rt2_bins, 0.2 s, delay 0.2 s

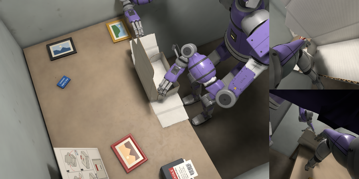R 419 -332 883, 3 60 -80, 4 80 60, 96, tips 15 -13 123, 21 105 125, 4 106 126, -13 107 121. L 409 29 861, 9 4 -100, -88 -46 -10, 96, tips 15 37 106, 21 -129 106, 3 -131 108, -12 -131 104. Base. Camera 835 549 2092, -18 -41 -90, -91 41 0

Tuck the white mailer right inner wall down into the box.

0 128 147 144 105 129 128 0 128 128 128 128 128 128 128 128 128 128 128 128 128 128 128 128 128 128 0 128 128 128 128 128 128 128 128 128 128 128 128 128 128 128
